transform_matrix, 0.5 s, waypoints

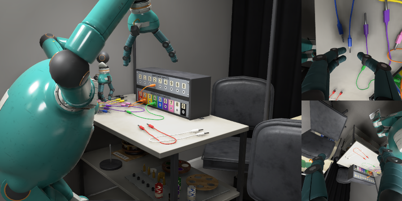R 280 -402 392, 25 25 -94, -83 55 -7, 126, tips 0 -75 146, 12 74 147, -12 74 147. L 295 446 84, 5 -5 -100, 84 54 1, 27, tips 0 23 146, 12 -21 146, -12 -21 147. Base. Camera -16 -1315 490, 30 92 -23, 95 -31 0
right matrix: -0.502 -0.829 0.246 0.280 -0.795 0.554 0.246 -0.402 -0.340 -0.072 -0.938 0.392; gripper: 0.126; thumb: 0.000 -0.075 0.146; index: 0.012 0.074 0.147; middle: -0.012 0.074 0.147
left matrix: -0.536 0.843 0.047 0.295 0.842 0.538 -0.050 0.446 -0.068 0.013 -0.998 0.084; gripper: 0.027; thumb: 0.000 0.023 0.146; index: 0.012 -0.021 0.146; middle: -0.012 -0.021 0.147
base: 0.000 0.000 0.000

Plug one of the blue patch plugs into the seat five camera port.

right matrix: -0.502 -0.829 0.245 0.280 -0.795 0.555 0.245 -0.402 -0.340 -0.072 -0.938 0.392
left matrix: -0.541 0.840 0.039 0.281 0.839 0.542 -0.050 0.455 -0.063 0.005 -0.998 0.018; middle: -0.012 -0.022 0.146
